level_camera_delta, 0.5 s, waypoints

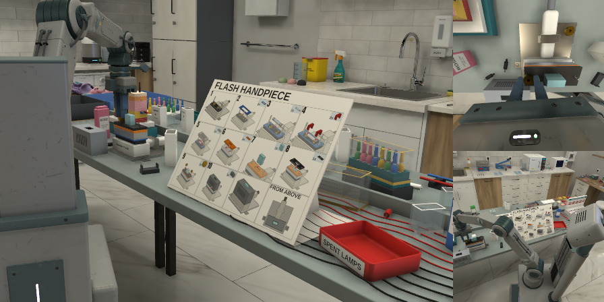R -330 262 1442, 0 100 0, 71 0 -70, 22. Base. Camera 384, 1 25 97, 100 -2 0

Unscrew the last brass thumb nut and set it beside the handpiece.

R501504500500358501490 B500500500
